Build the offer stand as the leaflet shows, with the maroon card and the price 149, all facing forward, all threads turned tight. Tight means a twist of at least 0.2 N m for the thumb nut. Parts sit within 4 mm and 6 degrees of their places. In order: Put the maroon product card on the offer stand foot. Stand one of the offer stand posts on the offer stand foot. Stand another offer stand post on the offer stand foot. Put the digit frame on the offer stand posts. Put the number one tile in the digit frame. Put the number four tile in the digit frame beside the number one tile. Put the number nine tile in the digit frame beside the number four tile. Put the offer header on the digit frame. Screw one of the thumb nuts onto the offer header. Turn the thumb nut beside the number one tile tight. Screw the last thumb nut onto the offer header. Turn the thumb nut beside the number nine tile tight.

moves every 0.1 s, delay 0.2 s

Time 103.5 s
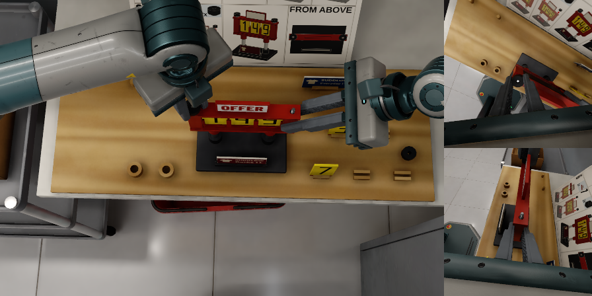C576 R521724320426567503504500600015e632666259 L483709321500600500587500549023e403653296

L499501499500572500500
L500501499500572500500
L500501499500572500500
L500501498500572500500
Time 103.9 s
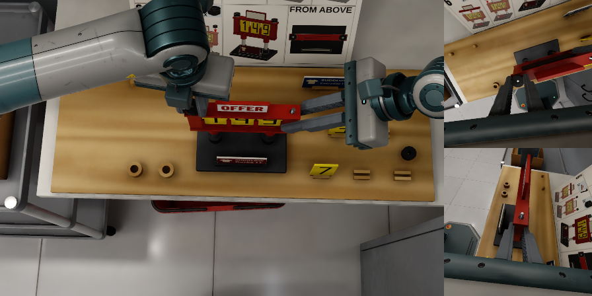C576 R521724320426567503504500600015e632666259 L483709321500600500596500472023e403652296

L499501498500572500500
L499501498500573500500
L499501499500573500500
L500501499500573500500
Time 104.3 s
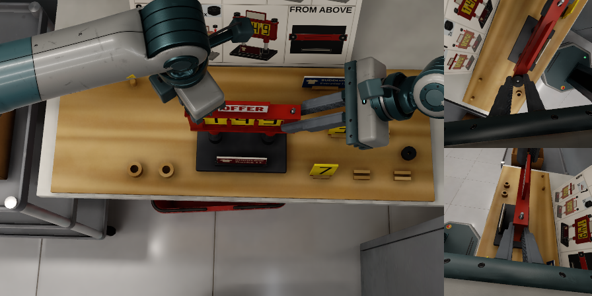C576 R521724320426567503504500600015e632666259 L483709321500600500547500412023e403651296

L500500499500572500500
L500500499500572500500
L500500499500572500500
L499500498500572500500
